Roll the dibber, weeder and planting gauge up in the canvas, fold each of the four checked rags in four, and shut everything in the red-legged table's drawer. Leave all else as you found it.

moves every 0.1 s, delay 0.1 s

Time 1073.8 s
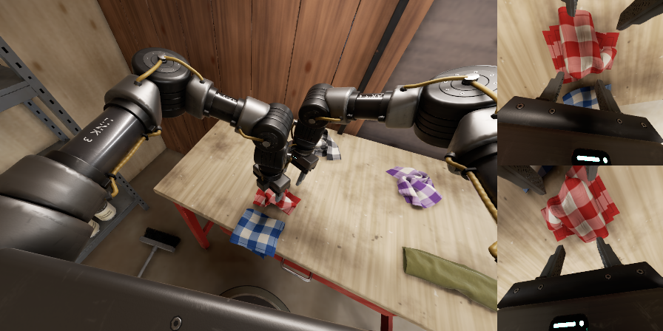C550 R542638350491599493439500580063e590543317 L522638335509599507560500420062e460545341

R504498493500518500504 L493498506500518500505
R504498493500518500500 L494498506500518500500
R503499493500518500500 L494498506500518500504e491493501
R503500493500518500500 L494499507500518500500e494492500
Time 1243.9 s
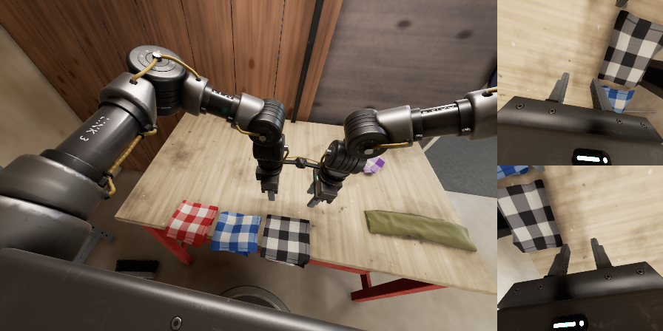C550 R556639330487599503518500598040e611534308 L523639336514599498482500402041e458544342

R521488495499500498500 L474488506500500502500e483485501
R528485495499500497500 L467485508501500503500
R531483494499500497500 L463483508501500503500
R533481494499500497500 L460482509500500504500
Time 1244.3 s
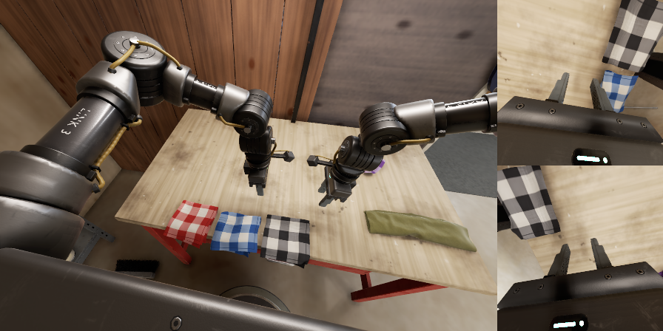C550 R566633328490599502518500598040e618529303 L511633339510599499482501402041e448538343

R532481493499500497503 L460481509500500504500
R533482493500500496500 L460481510501500504500
R533482493500500496500 L460482509501500503503
R533482494499500496500e522496480 L460482509500500503500e469481493
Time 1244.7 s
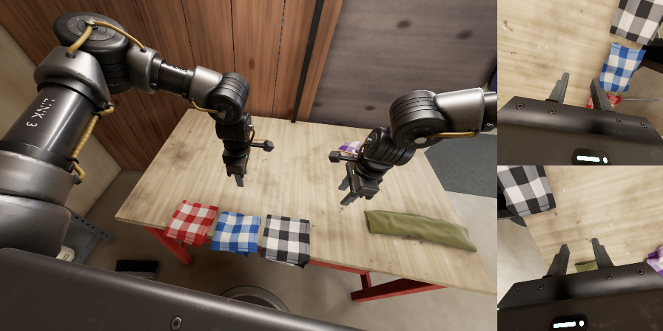C550 R580625325495600502518499598043e626523295 L494625343505600500482501402041e434531341

R532482494499500497500e521500480 L461482509500500503500
R529484494499500497500 L466484508500500503500
R526486495 L471486507501500503500
R518490497499500498500 L479490505
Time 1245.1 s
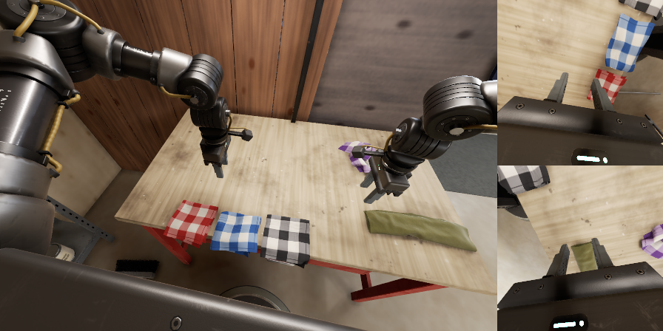C550 R592618323498600501518500598043e634521287 L480618346502600500482500402044e423525338

R511494498 L486494504500500502500
R505498499 L493497502
hold
hold
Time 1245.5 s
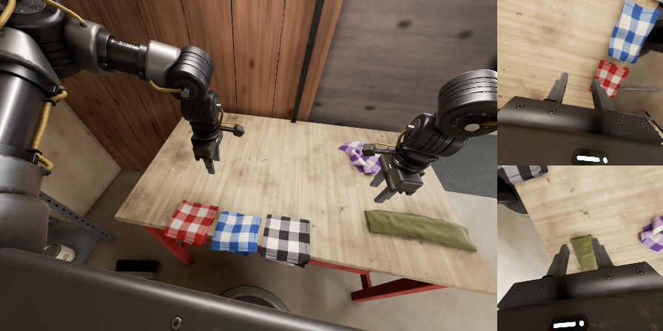C550 R595617322499600500518500598043e636520285 L476617347500600500482500402044e421523337

hold
R499499500
hold
hold
